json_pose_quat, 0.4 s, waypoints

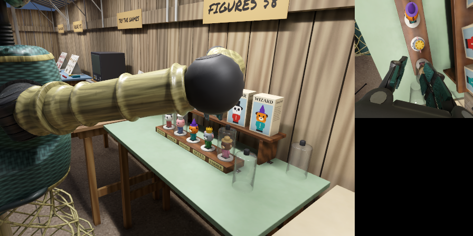R 714 -259 215, 0 0 -100, 89 -45 0, 42. Base. Camera 93 -955 505, 51 80 -32, 85 -53 2
{"arm": {"position": [0.714, -0.259, 0.215], "rotation": [0.001, -0.853, -0.522, -0.001], "gripper": 0.042}, "base": [0.000, 0.000, 0.000]}

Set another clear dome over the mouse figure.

{"arm": {"position": [0.781, -0.394, 0.217], "rotation": [-0.002, -0.860, -0.511, 0.001]}}
